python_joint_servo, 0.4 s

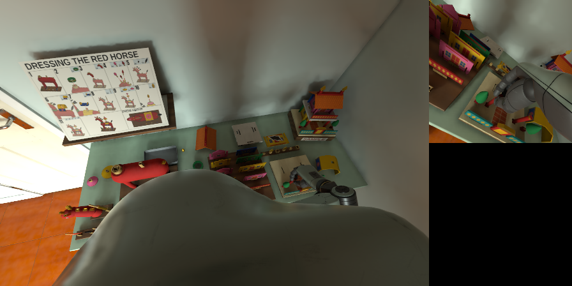R joints 93 16 86 41 -96 -79, 189 -492 96, 7 -2 -100, 99 -14 7, 0, tips 20 46 148, 30 64 149, 8 66 149, -13 52 67. Torso joints 675. Base. Head -19 60. Camera 93 -22 910, 47 -16 -87, -33 -95 0
arm.servo_j([1.632, 0.281, 1.504, 0.715, -1.675, -1.379])
arm.gripper.move(0.000)
arm.move_thumb(0.020, 0.046, 0.148)
arm.move_index(0.030, 0.064, 0.149)
arm.move_middle(0.008, 0.066, 0.149)
arm.move_ring(-0.013, 0.052, 0.067)
torso.move(0.675)
base.move(0.000, 0.000, 0.000)
head.move(-0.333, 1.054)

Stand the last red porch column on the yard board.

arm.servo_j([1.632, 0.279, 1.490, 0.714, -1.663, -1.390])
arm.move_thumb(0.020, 0.055, 0.145)
arm.move_index(0.029, 0.061, 0.148)
arm.move_middle(0.007, 0.061, 0.147)
